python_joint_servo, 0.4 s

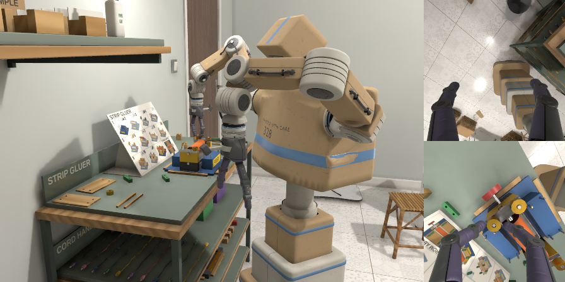R joints 18 137 -57 111 -43 32 -3, 137 -624 946, 0 0 -100, -12 99 0, 32, tips 0 -24 146, 0 24 146. L joints 125 27 -106 101 -84 29 -109, 391 219 995, 0 0 -100, 0 -100 0, 126, tips 0 75 146, 0 -74 147. Torso joints 443. Base. Camera 814 1007 1354, -41 -88 -24, -91 42 -1
right.servo_j([0.309, 2.399, -0.991, 1.930, -0.747, 0.552, -0.049])
right.gripper.move(0.032)
right.move_thumb(0.000, -0.024, 0.146)
right.move_index(0.000, 0.024, 0.146)
left.servo_j([2.185, 0.463, -1.855, 1.757, -1.464, 0.500, -1.894])
left.gripper.move(0.126)
left.move_thumb(0.000, 0.075, 0.146)
left.move_index(0.000, -0.074, 0.147)
torso.move(0.443)
base.move(0.000, 0.000, 0.000)

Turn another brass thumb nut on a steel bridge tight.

right.servo_j([0.249, 2.430, -1.012, 1.938, -0.659, 0.565, -0.945])
right.gripper.move(0.031)
